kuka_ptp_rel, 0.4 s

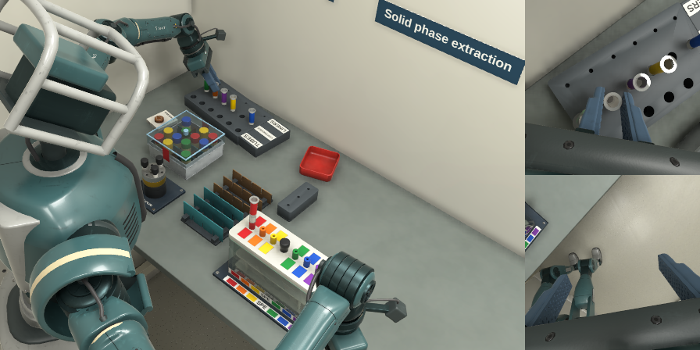R joints 102 77 -81 110 -80 108 -145, 381 -380 277, 0 0 -100, 0 -100 0, 110. L joints 86 70 -116 38 -39 58 -68, 484 659 75, 43 -17 -89, -36 -93 1, 22. Torso joints 443. Base. Camera 59 -855 1188, 27 68 -68, 95 -32 6

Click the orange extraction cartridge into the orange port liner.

R: PTP_REL {A1 0.00, A2 0.06, A3 0.00, A4 0.03, A5 0.00, A6 -0.01, A7 -0.03}
L: PTP_REL {A1 1.88, A2 0.73, A3 -0.32, A4 1.18, A5 -1.58, A6 0.53, A7 1.15}
L: GRIP(0.4)
